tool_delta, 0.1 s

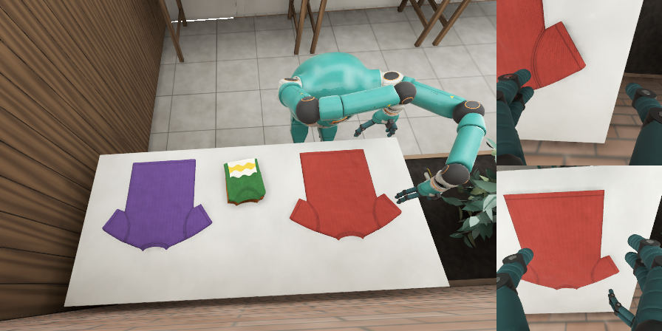R 478 879 560, 0 100 0, 100 0 6, 114, tips 0 -66 146, 12 65 147, -12 65 147. L 652 1016 324, -1 100 -2, 100 2 4, 114, tips 0 66 146, 12 -65 147, -12 -65 147. Base. Camera 1963, -3 90 43, 100 4 0

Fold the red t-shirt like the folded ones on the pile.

R504505519500500500493t500504500i500496500m500496500 L499497507500500500492t500496499i500505500m500505500 B500500500
